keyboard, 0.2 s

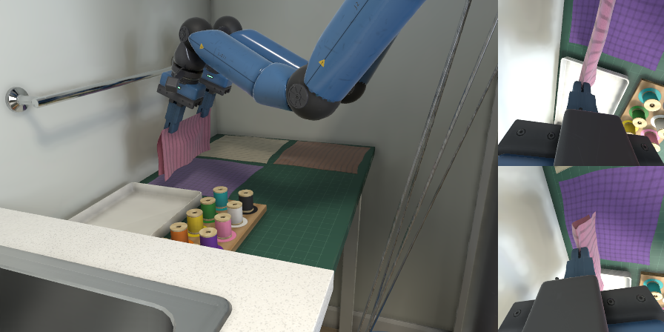R -133 253 1125, -35 93 13, 87 37 -33, 2. L -192 252 971, -35 92 14, 87 38 -33, 2. Base. Camera 437, -1 35 94, 100 3 0

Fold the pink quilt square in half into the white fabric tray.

R> a14 s19 x2 L> a14 f1 s19 x2
